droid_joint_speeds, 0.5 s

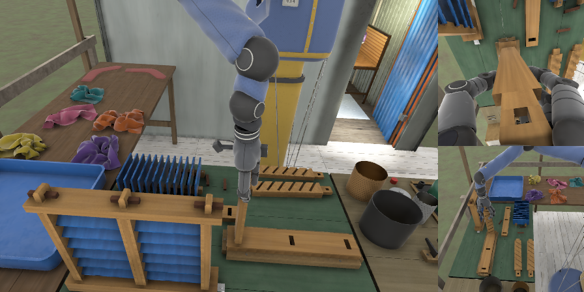R joints 99 29 -120 75 -65 20 -32, 908 -230 1085, -6 11 -99, -98 18 8, 45, tips 0 -35 176, 15 40 178, -15 25 175. Torso joints 928. Base. Camera 1442 -305 1613, -81 -2 -59, -5 100 4

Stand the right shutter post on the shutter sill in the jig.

[-0.01, -0.01, 0.00, -0.01, 0.01, -0.02, 0.00, 0.81, 0.000, -0.023, 0.007, 0.000, 0.036, 0.010, 0.000, 0.000, 0.000, 0.000, 0.000, 0.000, 0.000]
